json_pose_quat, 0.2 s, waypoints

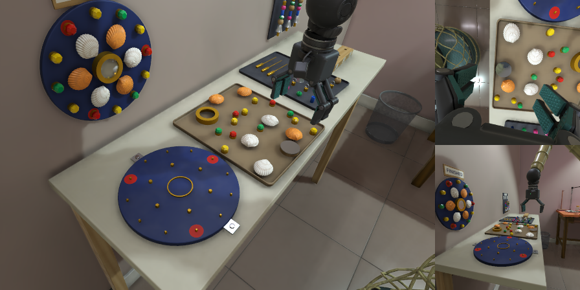R 623 -171 141, 0 1 -100, 86 -51 0, 109. Base. Camera 630 418 523, 21 -70 -69, -93 -35 6
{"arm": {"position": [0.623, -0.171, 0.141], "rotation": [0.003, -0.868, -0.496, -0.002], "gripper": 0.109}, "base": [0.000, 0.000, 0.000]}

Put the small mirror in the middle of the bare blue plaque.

{"arm": {"position": [0.615, -0.169, 0.107], "rotation": [0.003, -0.862, -0.507, -0.002], "gripper": 0.069}}
